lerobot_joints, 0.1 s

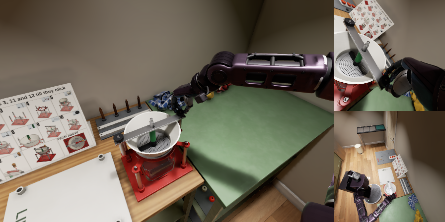R joints 123 57 -122 112 96 -45 15, 500 -165 256, 0 0 -100, 79 61 0, 12, tips 6 28 102, 22 54 105, 4 49 104, -9 35 47, -18 35 43. Torso joints 725. Base. Head -14 41. Camera 135 -25 594, 73 -18 -66, -24 -97 0
{"j1.pos": 123.5, "j2.pos": 56.6, "j3.pos": -121.6, "j4.pos": 111.5, "j5.pos": 96.0, "j6.pos": -45.4, "j7.pos": 15.3, "grip.pos": 15, "thumb_x.pos": 5.5, "thumb_y.pos": 27.6, "thumb_z.pos": 102.5, "index_x.pos": 22.3, "index_y.pos": 54.5, "index_z.pos": 105.3, "middle_x.pos": 3.6, "middle_y.pos": 49.3, "middle_z.pos": 103.6, "ring_x.pos": -8.7, "ring_y.pos": 35.1, "ring_z.pos": 47.3, "little_x.pos": -18.2, "little_y.pos": 34.7, "little_z.pos": 42.8, "t1.pos": 724.9, "forward.pos": 0.0, "left.pos": 0.0, "turn_left.pos": 0.0, "pan.pos": -14.0, "tilt.pos": 41.0}

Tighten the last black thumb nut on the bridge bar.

{"j1.pos": 122.7, "j2.pos": 54.8, "j3.pos": -118.5, "j4.pos": 118.9, "j5.pos": 75.4, "j6.pos": -56.4, "j7.pos": 55.4, "grip.pos": 0, "thumb_x.pos": 18.3, "thumb_y.pos": 65.8, "thumb_z.pos": 79.2, "index_x.pos": 16.0, "index_y.pos": 25.9, "index_z.pos": 91.3, "middle_x.pos": 4.2, "middle_y.pos": 30.8, "middle_z.pos": 93.7, "ring_x.pos": -8.9, "ring_y.pos": 35.1, "ring_z.pos": 47.3, "little_x.pos": -17.6, "little_y.pos": 34.2, "little_z.pos": 43.1, "t1.pos": 724.3, "forward.pos": -0.1, "left.pos": 0.1, "turn_left.pos": 0.0, "pan.pos": -13.9, "tilt.pos": 41.0}
